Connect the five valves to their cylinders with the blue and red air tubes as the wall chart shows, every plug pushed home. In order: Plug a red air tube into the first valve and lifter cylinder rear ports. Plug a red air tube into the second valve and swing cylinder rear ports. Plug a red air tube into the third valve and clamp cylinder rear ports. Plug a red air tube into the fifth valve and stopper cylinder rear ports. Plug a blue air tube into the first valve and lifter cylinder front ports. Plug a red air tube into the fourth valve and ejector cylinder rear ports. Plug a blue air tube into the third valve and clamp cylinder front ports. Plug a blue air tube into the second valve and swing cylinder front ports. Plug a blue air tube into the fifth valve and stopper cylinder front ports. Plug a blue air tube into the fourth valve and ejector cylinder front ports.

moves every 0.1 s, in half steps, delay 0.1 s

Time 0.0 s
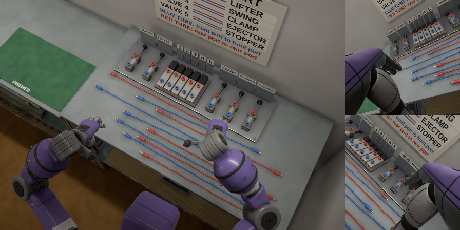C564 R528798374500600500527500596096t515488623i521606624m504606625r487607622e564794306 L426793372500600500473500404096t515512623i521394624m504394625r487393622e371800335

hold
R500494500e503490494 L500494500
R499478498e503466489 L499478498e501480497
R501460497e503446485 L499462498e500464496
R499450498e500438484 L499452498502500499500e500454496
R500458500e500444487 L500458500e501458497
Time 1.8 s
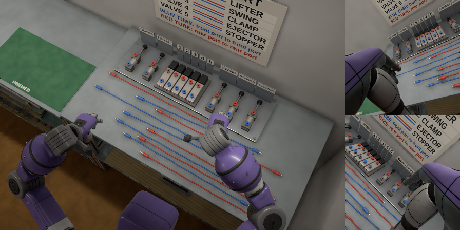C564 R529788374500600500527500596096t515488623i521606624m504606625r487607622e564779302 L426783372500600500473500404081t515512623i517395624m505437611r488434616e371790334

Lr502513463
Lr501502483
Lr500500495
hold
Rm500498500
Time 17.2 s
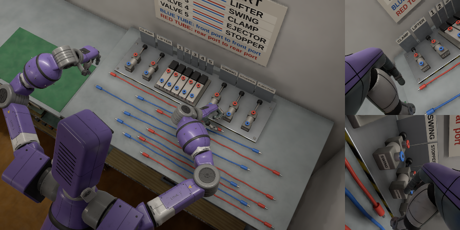C564 R542856416560574468551495586030t515521624i512587625m506544575r490540567e523809339 L412815464488599507448500414021t515481625i515433626m506457574r490460566e341800420

Rt500508500 L526578553516500529500t500490500
Rt500501500 L526576553518500527500t500492498i501512497m500500499r500500499
Rt500502500i503500500 L523576553518500527500t500499500i500501500m500499500r500501500
Rt500502499i503496500m500500499r500500499 L523578553518500527500t500497499i500503499r500501500
Rt501515496i504482500m500500497r500500497 L524578551518500527500t501485496i502511496m500500498r500500498
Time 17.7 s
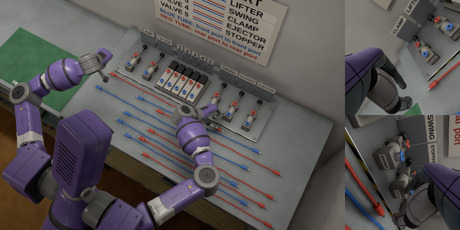C564 R542856416560574468551495586024t515526624i512588625m506544575r490540567e523809339 L416832476466592520449500414009t515472624i516439625m506456574r490460566e350805423

Rt503529489i506465496 L524582549518500530500t500499500i500497500m500501500r500499500
Rt504535483i507454490m500500497r500500497 L522584543518500527500i499494501m500501500
Rt503526487i507455489m500500497r500500497 L516582531516500526500i498490503m500500501e540528504
Rt502513494i506469487m500500497r500500497 L511574520515500522500r500500501e531526501
Rt500505499i503482493m500500497r500500497 L505552509510500513500e521520499
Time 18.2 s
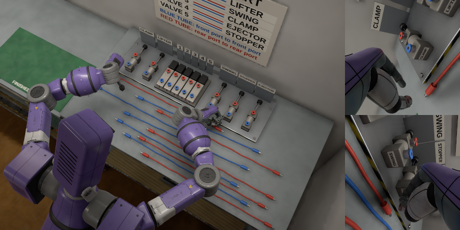C564 R542860415558574466551499586000t518554615i516561622m506544570r490541562e523811339 L420853487446578532449499414010t515471624i515436625m506457574r490459566e362813425

Rt497474509i499506503m500500505r500500505 L501538501504502504500e510516499
Ri499506504 L500522500501500501500
Rt497475507r500500505
hold
hold
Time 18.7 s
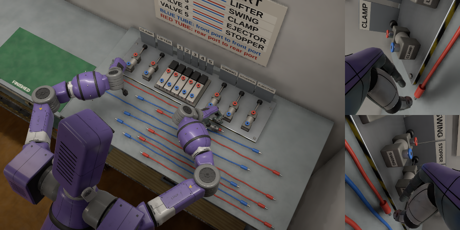C564 R542859415557574466551500586011t515529623i515566626m506544574r490540566e523810339 L420859488442574534449500414010t515472624i515435626m506457574r490460566e365816425

R499518496503500494500t500500501i500498500 L499518496506502500500
R497538494506500489500t501506500i501493499m500500499r500500499 L500538492513502502500
R497548494505500487500t500500501i500498500m500499500r501500500 L502546493513502502500
R499540499503500492500t500502499i500496499m500499500r501500500 L501538499510502502500
R500524500t500499500i500502500m500500501r500500501 L500524500506500500500
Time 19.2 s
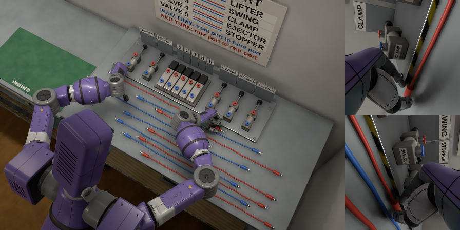C564 R542866414562571468551494586007t514530624i516562626m506543574r490540566e522814339 L420865487442571540448506415009t515472624i515438625m506457574r490460566e364820424

R501516499t502500500 L500518500
Rt505499502 Li499496501
Rt506499502i499503501 Lt503501501i499495501
Rt507498502 Lt504501501
Rt505501501i500497500 Lt503498501i500502501
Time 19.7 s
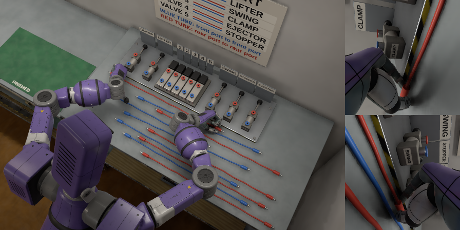C564 R541867414563571468551493586005t511532624i515562626m506543575r490540566e522815339 L420867486442570542448508415008t512470624i515438625m506457574r490460566e364821424

Rt505504501i501494500 Lt503496501i501503501
Rt504505501 Li501504500
Rt505506500i501494500 Lt504494500i501506500
Rt505510497i501490497m500500499r500500499 Lt504492500i501507500
Rt506520494i503481493m500500497r500500497
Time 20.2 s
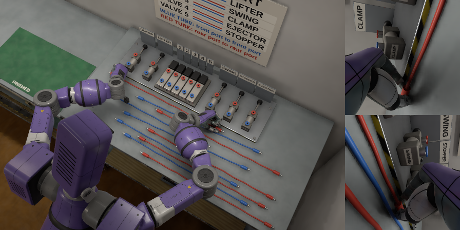C564 R541867414563571468551493586002t510534625i516558627m506543575r490540566e522815339 L421867487442570542448508415004t512468625i516441626m506457574r490460566e365821424

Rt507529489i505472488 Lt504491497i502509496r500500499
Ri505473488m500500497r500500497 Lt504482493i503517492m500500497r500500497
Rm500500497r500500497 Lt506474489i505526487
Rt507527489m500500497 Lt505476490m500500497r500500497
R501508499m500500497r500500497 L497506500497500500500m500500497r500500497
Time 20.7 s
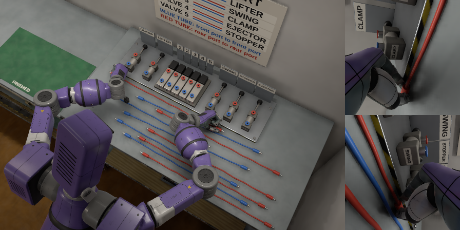C564 R541867414563571468551492586000t510536625i516557626m506544570r490540562e522815339 L421867487443570542448508415000t513464624i516442626m506456572r490459564e365821424

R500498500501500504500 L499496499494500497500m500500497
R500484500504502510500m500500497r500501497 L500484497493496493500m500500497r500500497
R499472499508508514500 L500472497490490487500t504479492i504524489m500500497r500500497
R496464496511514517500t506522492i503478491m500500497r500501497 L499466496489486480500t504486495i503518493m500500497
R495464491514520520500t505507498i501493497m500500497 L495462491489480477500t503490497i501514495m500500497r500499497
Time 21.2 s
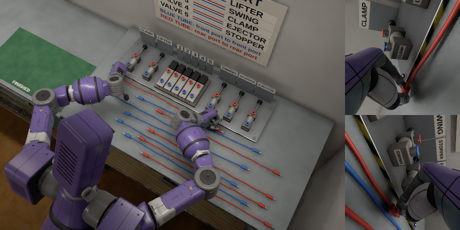C564 R541863414557576469555493583000t511543622i518549624m506544566r490541558e523814338 L421863486446576536452507413000t512464624i517442626m507456567r490459559e364820424

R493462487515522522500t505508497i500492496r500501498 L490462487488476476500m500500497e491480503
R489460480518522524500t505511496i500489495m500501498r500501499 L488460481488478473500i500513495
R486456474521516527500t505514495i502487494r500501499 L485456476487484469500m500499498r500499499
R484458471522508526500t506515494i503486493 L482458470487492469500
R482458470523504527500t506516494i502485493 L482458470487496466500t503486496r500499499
